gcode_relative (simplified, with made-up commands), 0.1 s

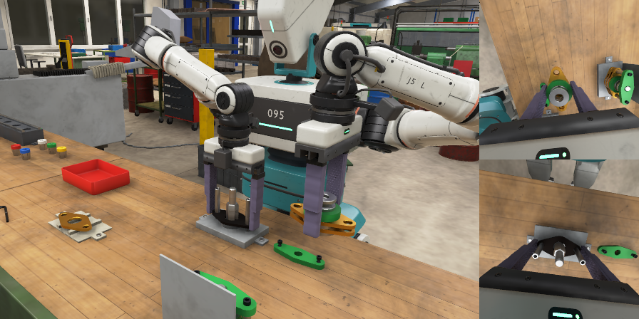R 349 27 38, 0 0 -100, 0 100 0, 111. L 421 271 138, 0 0 -100, 100 0 0, 58. Base. Camera 934 496 418, -75 -58 -32, -62 79 2

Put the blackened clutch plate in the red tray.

T1 G91 G1 X0.1 Y0.4 Z10.3 A0.0 B0.0 C0.0 S101.2
T2 G91 G1 X0.0 Y0.0 Z0.0 A0.0 B0.0 C0.0 S47.6
